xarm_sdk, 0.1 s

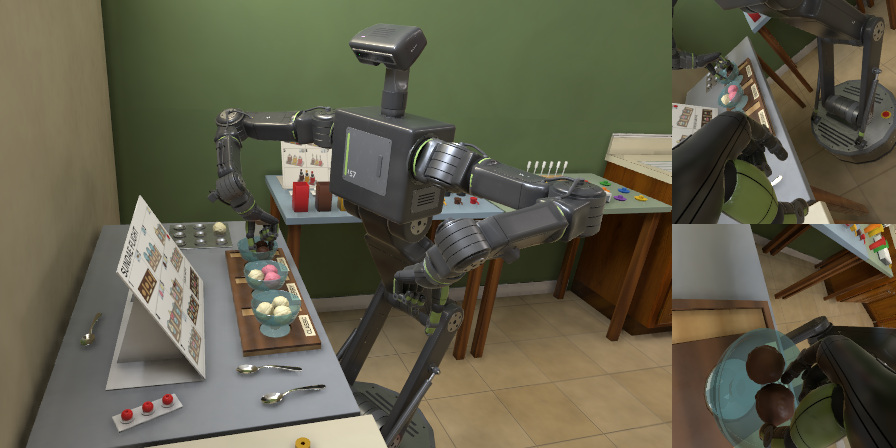R 245 -238 81, 3 29 -96, -97 -21 -9, 29, tips 15 16 124, 15 78 126, 7 44 67, -10 41 58, -22 41 54. L 333 417 232, 0 0 -100, 41 91 0, 28, tips 15 -17 124, 16 -77 125, 6 -44 74, -10 -40 66, -21 -39 59. Base. Camera 989 891 722, -62 -69 -38, -76 64 8
right.set_servo_cartesian([245.4, -237.6, 81.4, -174.4, 16.1, -76.4])
right.set_gripper_position(260)
right.move_thumb(15.5, 16.2, 124.5)
right.move_index(14.7, 77.6, 125.8)
right.move_middle(6.6, 43.7, 67.1)
right.move_ring(-9.6, 41.0, 58.2)
right.move_little(-22.1, 41.5, 53.7)
left.set_servo_cartesian([332.7, 417.2, 232.4, -180.0, 0.2, 156.0])
left.set_gripper_position(252)
left.move_thumb(15.4, -16.7, 124.4)
left.move_index(15.5, -76.6, 125.4)
left.move_middle(6.4, -43.6, 74.3)
left.move_ring(-9.5, -40.3, 65.6)
left.move_little(-21.4, -39.4, 59.4)
base.move(0.0, 0.0, 0.0)

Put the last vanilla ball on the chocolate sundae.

right.set_servo_cartesian([244.7, -239.2, 102.8, -174.4, 16.1, -77.9])
right.move_thumb(15.4, 16.7, 124.5)
right.move_index(14.8, 78.3, 125.8)
right.move_middle(6.6, 43.9, 71.2)
right.move_ring(-10.6, 42.0, 62.2)
right.move_little(-21.1, 39.5, 56.7)
left.set_servo_cartesian([332.4, 417.2, 232.5, -180.0, 0.2, 156.0])
left.set_gripper_position(250)
left.move_thumb(15.4, -16.5, 124.4)
left.move_index(15.5, -76.7, 125.4)
left.move_middle(6.5, -43.6, 73.8)
left.move_ring(-9.5, -40.3, 65.7)
left.move_little(-21.0, -39.4, 59.5)
